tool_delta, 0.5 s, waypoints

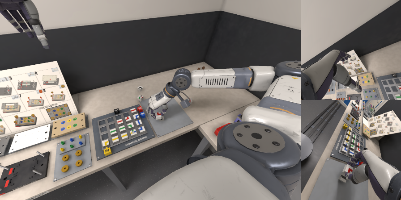R 39 492 381, 7 99 8, -98 9 -16, 24, tips 15 27 124, 24 66 125, 6 66 126, -10 42 58, -21 41 52. L -325 136 394, 0 100 0, 61 0 -79, 96, tips 15 12 123, 21 -106 124, 4 -106 125, -13 -107 122, -28 -104 102. Base. Camera 1430, 0 71 70, 100 0 0

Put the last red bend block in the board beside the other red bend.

R465577495499508566485t501507498i499496499m500496499r500499501l500500500 L500500500 B500500500
